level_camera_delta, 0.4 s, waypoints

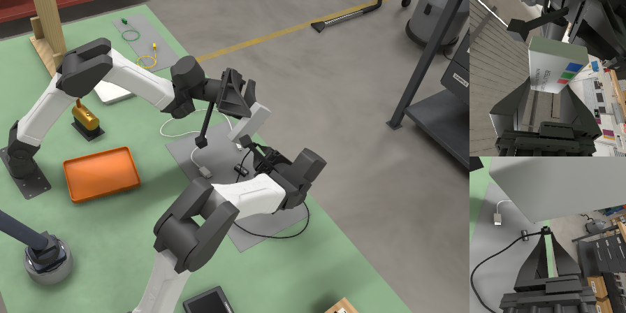R 133 865 762, -14 45 88, 58 -69 44, 13. L 111 769 773, 77 -36 -53, 60 69 40, 56. Camera 1035, 7 76 65, 100 -9 0

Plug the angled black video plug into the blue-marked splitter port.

R492490497502502497490 L500500500500500500490
